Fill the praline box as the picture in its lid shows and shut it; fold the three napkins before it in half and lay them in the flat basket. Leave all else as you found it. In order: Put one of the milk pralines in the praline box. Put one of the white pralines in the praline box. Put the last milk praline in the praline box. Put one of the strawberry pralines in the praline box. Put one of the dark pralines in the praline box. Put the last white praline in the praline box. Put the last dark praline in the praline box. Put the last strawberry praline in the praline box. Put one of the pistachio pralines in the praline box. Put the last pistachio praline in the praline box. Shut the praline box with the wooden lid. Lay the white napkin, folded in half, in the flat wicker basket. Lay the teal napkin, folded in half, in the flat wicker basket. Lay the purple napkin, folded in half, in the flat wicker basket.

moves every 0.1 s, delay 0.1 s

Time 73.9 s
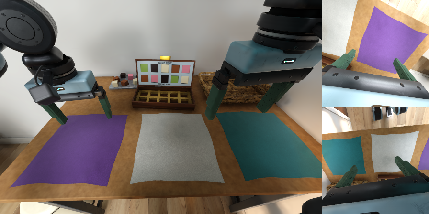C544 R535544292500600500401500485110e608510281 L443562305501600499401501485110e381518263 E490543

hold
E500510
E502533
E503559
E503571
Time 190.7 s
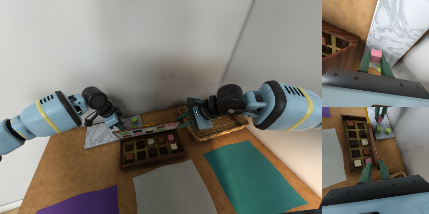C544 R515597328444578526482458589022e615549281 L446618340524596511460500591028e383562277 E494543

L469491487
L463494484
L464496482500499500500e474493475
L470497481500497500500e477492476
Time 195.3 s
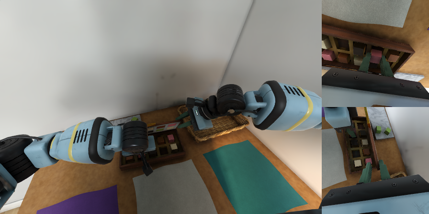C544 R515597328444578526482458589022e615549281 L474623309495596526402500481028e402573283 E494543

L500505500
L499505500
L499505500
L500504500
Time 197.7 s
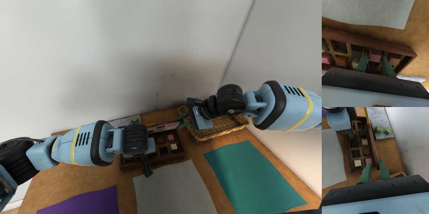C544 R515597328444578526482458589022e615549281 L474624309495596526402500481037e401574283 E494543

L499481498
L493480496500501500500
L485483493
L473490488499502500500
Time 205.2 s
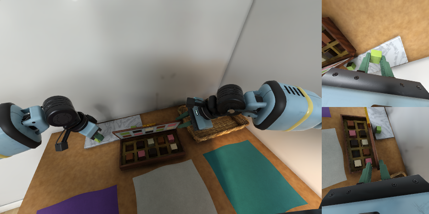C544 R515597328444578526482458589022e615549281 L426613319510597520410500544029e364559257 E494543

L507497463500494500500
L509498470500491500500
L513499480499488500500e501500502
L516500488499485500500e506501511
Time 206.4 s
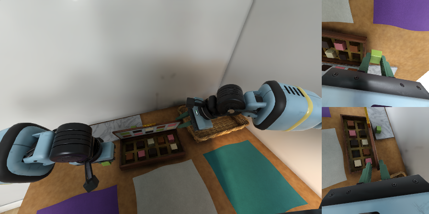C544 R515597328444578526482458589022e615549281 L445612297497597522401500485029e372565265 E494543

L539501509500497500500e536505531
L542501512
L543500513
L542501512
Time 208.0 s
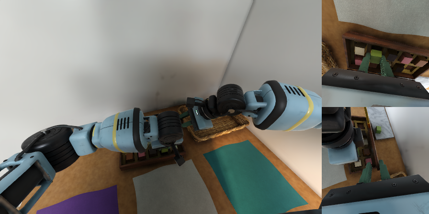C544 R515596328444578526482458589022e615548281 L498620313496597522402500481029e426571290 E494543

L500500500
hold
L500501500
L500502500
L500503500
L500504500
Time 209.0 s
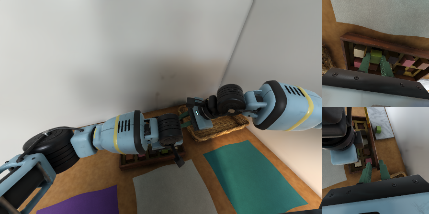C544 R515597328444578526482458589022e615549281 L498624313496597522402500481029e425573289 E494543

L500505500
L500504500
L500503500
L500503500
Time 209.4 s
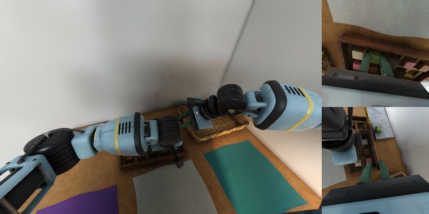C544 R515596328444578526482458589022e615548281 L498625313496597522402500481029e425574289 E494543

L500503500
L500504500500500500497
L500500500500500500496
L500500500500500501509
L500500500500500501497
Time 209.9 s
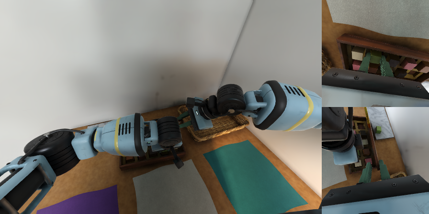C544 R515597328444578526482458589022e615549281 L498626313496597522402501481028e425574289 E494543

L500500500500500500496
L500500500500500500509
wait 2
L500499500
L500498500
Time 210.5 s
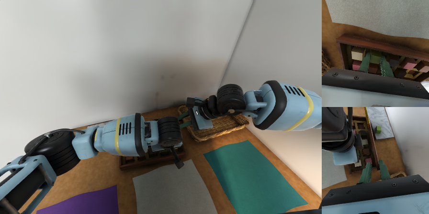C544 R515596328444578526482458589022e615549281 L498626313496597522402500481028e426574289 E494543

hold
L500500500500500500510
L500500500500500500509
hold
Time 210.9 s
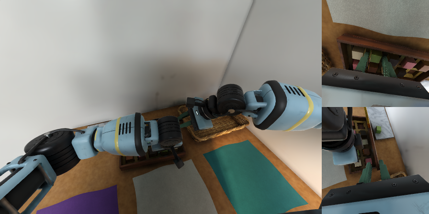C544 R515596328444578526482458589022e615549281 L498625313496597522402500481038e426574289 E494543

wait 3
L500497500
L500493499
L500486498
L499481497
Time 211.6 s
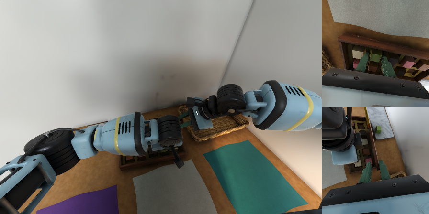C544 R515596328444578526482458589022e615549281 L498623313496597522402500481037e426573289 E494543

L494481496
L486484495
L474489491500501500500
L464495488501502500500e463498493
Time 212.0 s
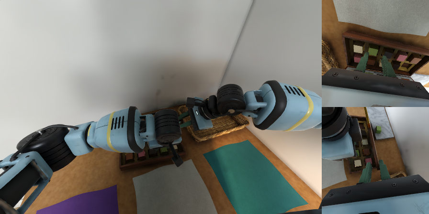C544 R515596328444578526482458589022e615549281 L495616311496597522402500481037e422571290 E494543

L459498487e458497490
L458498488501501500500e457497487
L459498487501502501500e459497485
L459498487501502501500e460497482
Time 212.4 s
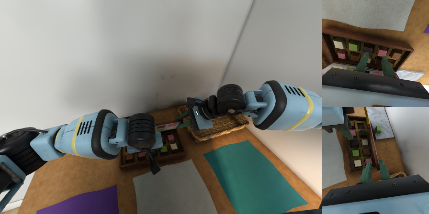C544 R515597328444578526482458589022e615549281 L476614305497597524401501484037e400569284 E494543

L459498487501502501500e459496479
L458498487501502501500e459494476
L459499487501502500500e460493473
L460499488501502500500
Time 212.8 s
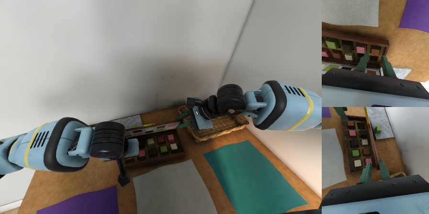C544 R515597328444578526482458589022e615549281 L457613300497596526401500487037e381567274 E494543

L466498493502505500500
L474498500503509500500
L480500505504513500500
L484500508504515500500
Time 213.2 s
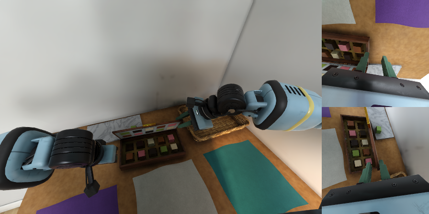C544 R515596328444578526482458589022e615548281 L444612298501595530400501498037e368563262 E494543

L485500509504515500500
L485500509505515499500
L486500509505516499500
L486499509504516499500
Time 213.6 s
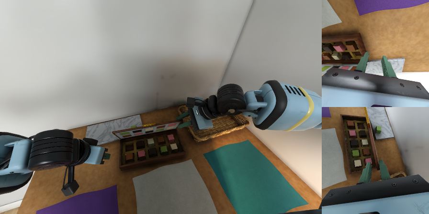C544 R515596328444578526482458589022e615548281 L437612302510593536402502522037e361560252 E494543

L486499509504515499500
L486500508505515499503
L486500508505516499500
L487500509504516499500
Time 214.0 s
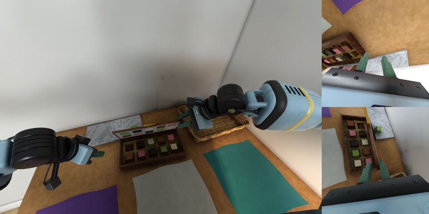C544 R515596328444578526482458589022e615548281 L431612306520590539410501544037e355557242 E494543

L491500511503516498500
L495501513503516498500e498494496
L498501515503516497500
L499502516502516497500
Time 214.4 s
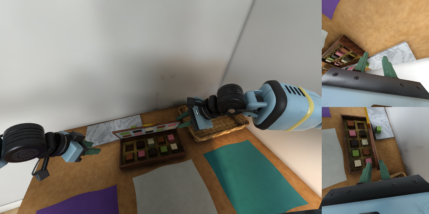C544 R515596328444578526483458589022e615548281 L428612311533587537424501565040e354556240 E494543

L499502515502516497500
L499501515502516496500
L499501515502516496500
L499501514502516497500
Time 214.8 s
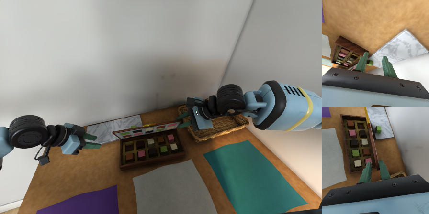C544 R515597328444578526482458589022e615549281 L428613318546584530442503581040e356557243 E494543

L499502514502516497500
L499501514502516496500
L499501514502516496500
L498501515503516497500
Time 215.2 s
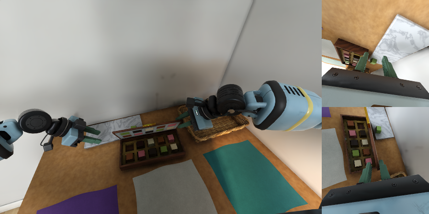C544 R515597328444578526482458589022e615549281 L427613325557580520463503593040e359560249 E494543

L498502514503516497500
L500501514502516497500e513505521
L508502514502513497500e514504522
L518502514502508498500
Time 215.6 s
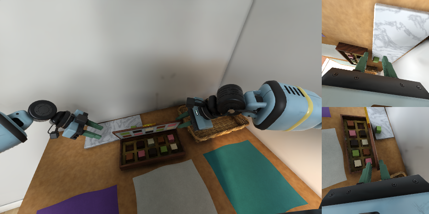C544 R515597328444578526482458589022e615549281 L427614330563577509484501599040e363562255 E494543

L529503515501504499500
L537503515
L541504515
L540504514e522502523
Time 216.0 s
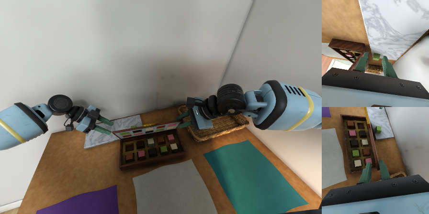C544 R515596328444578526482458589022e615548281 L439615337566575505492500600040e371565265 E494543

L535505510
L530506507
L525508504
L521509503
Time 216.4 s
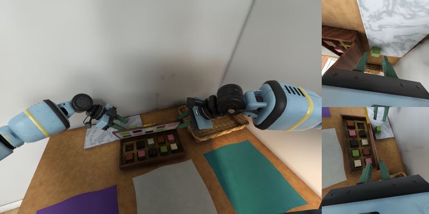C544 R515597328444578526482458589022e615549281 L456618341566575505492500600040e382567274 E494543

L514511502
L508512501
L503510500
L501506500
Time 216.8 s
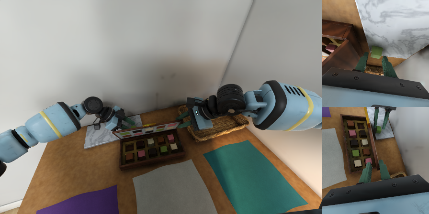C544 R515597328444578526482458589022e615549281 L461622342566575505492500600040e385570275 E494543

hold
hold
hold
L500500500500500500497
L500500500500500500496
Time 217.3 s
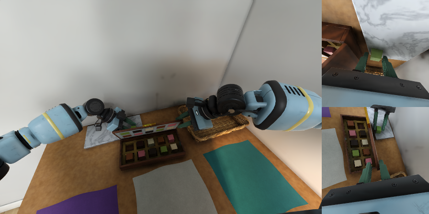C544 R515596328444578526482458589022e615549281 L462623342566575505492500600040e385570275 E494543

hold
L500500500500500500497
hold
L500500500500500500497
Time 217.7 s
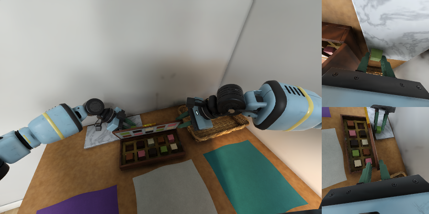C544 R515597328444578526482458589022e615549281 L462623342566575505492500600033e385570275 E494543

hold
L500500500500500500497
hold
hold
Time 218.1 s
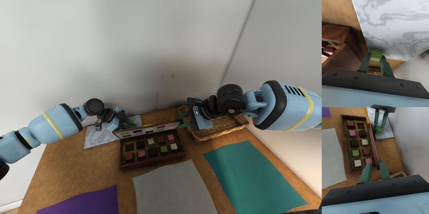C544 R515597328444578526482458589022e615549281 L462623342566575505492500600028e385570275 E494543

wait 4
L499497499
L497493499
L491487499
L484484498
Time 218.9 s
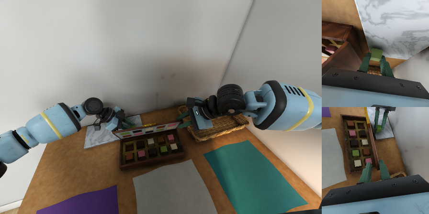C544 R515597328444578526482458589022e615549281 L461621342566575505492500600028e385570275 E494543

L472485496e483489490
L462489492e478489485
L459493488
L459495485
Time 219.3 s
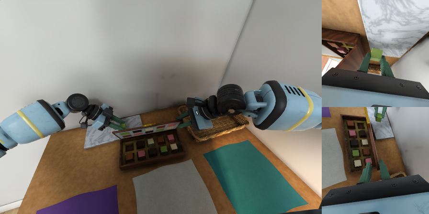C544 R515596328444578526482458589022e615549281 L445615339566575506491500600028e374565268 E494543

L459496484
L461497484500499500500
L473498485500495500500
L484499487499490500500
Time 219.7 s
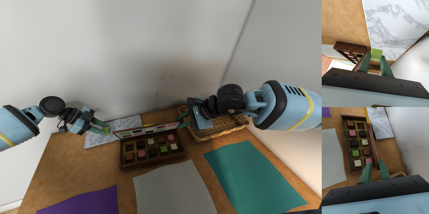C544 R515596328444578526482458589022e615548281 L429614332565575508488500599028e365564257 E494543

L493500490499487500500e486492480
L498500491500484501500
L500499491500483501500
L500500491500484500500
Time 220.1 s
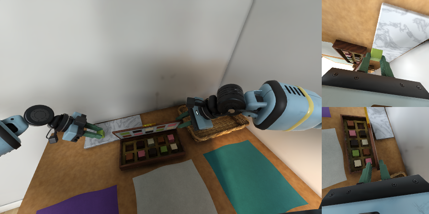C544 R515596328444578526482458589022e615548281 L427613328562576520468500595028e360561251 E494543

L500500491500484500500
L499499491500483500500
L499499490500483500500
L499500490500484500500
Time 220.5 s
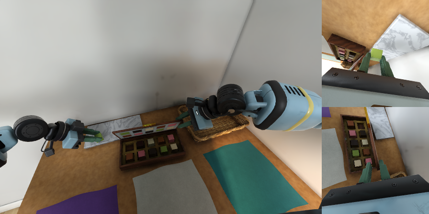C544 R515596328444578526482458589022e615549281 L427613323554576537443500582028e355558241 E494543

L499500491500483500500
L499499491500483500500
L498499490500483500500
L498500490500483500500
